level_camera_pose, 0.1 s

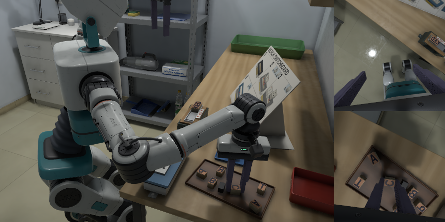R 202 571 575, 0 100 0, -100 0 9, 27. L -27 256 1166, 0 100 0, 38 0 -93, 128. Base. Camera 595, 0 49 87, 100 -1 0
R551643394500600500400500509027 L493564541500600500538500407128 B500500500

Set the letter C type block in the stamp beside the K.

R551640394500600500400500509019
